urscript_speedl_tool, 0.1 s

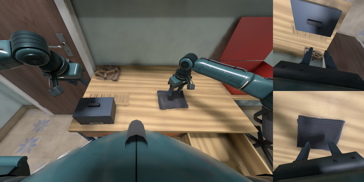R 230 447 382, 0 100 0, -92 0 -39, 57. L -250 300 310, 0 92 40, -100 0 0, 38. Base. Head 0 49. Camera 1295, 0 75 66, 100 0 0

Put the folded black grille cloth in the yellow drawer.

speedl(in_tool([0.029, 0.059, -0.011, 0.01, -0.01, 0.39]), a=5) # right
rq_move(165) # right
speedl(in_tool([0.000, 0.000, 0.000, 0.00, 0.00, 0.00]), a=5) # left
rq_move(167) # left
set_base([0.000, 0.000, 0.00])
set_head([0.00, 0.00])
